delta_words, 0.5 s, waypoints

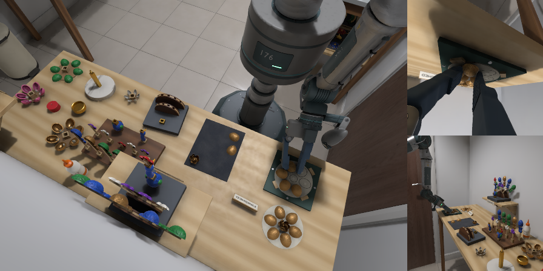R 311 669 222, -13 66 -74, 97 -8 -25, 26. Base. Camera 699, 2 89 45, 100 -3 0

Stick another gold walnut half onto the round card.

R down 2 open 15 B500500500
